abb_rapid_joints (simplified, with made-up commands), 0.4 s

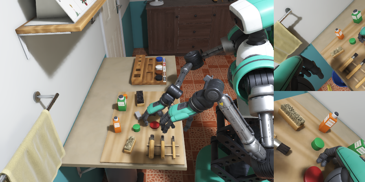R joints 71 -2 -85 81 28 -80 75, 482 175 30, 0 0 -100, 99 17 0, 63, tips 15 8 125, 23 86 125, 7 86 126, -10 40 66, -21 39 60. L joints -8 53 59 134 76 -105 11, 334 419 263, 0 -1 -100, -100 2 0, 41, tips 16 -22 124, 21 -67 125, 4 -90 125, -12 -91 122, -27 -92 108. Torso joints 239. Base. Camera 286 1014 857, 26 -77 -58, -96 -26 -8
T_ROB_R: MoveAbsJ [71.4,-2.2,-85.1,81.1,27.9,-80.3,74.8], v10, fine, tool0;
T_ROB_R: g_MoveTo 63.1;
T_ROB_R: Set_thumb [14.6,7.7,124.6];
T_ROB_R: Set_index [23.4,86.0,125.2];
T_ROB_R: Set_middle [6.6,85.7,125.6];
T_ROB_R: Set_ring [-9.8,39.8,65.9];
T_ROB_R: Set_little [-21.1,38.9,59.5];
T_ROB_L: MoveAbsJ [-7.7,53.4,58.7,133.7,75.6,-104.9,10.6], v10, fine, tool0;
T_ROB_L: g_MoveTo 41.5;
T_ROB_L: Set_thumb [16.1,-22.1,124.3];
T_ROB_L: Set_index [21.1,-66.9,124.8];
T_ROB_L: Set_middle [4.1,-90.3,125.4];
T_ROB_L: Set_ring [-12.4,-90.9,121.6];
T_ROB_L: Set_little [-27.4,-91.8,108.3];
Set_torso [238.9];
Set_base [0.0,0.0,0.0];

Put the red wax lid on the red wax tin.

T_ROB_R: MoveAbsJ [72.7,-2.1,-87.9,80.4,29.3,-78.1,76.8], v30, fine, tool0;
T_ROB_R: g_MoveTo 63.7;
T_ROB_R: Set_thumb [14.8,7.7,123.8];
T_ROB_R: Set_index [23.4,86.3,125.1];
T_ROB_R: Set_middle [6.6,85.8,125.7];
T_ROB_R: Set_ring [-9.8,39.8,65.7];
T_ROB_R: Set_little [-20.8,38.8,59.6];
T_ROB_L: MoveAbsJ [-7.6,53.6,58.7,133.6,75.7,-104.9,10.7], v10, fine, tool0;
T_ROB_L: g_MoveTo 41.2;
T_ROB_L: Set_thumb [16.0,-21.9,124.3];
T_ROB_L: Set_index [21.1,-66.7,124.8];
T_ROB_L: Set_middle [4.1,-90.1,125.4];
T_ROB_L: Set_ring [-12.4,-91.2,121.6];
T_ROB_L: Set_little [-27.3,-92.1,108.5];
Set_base [0.1,0.0,0.0];
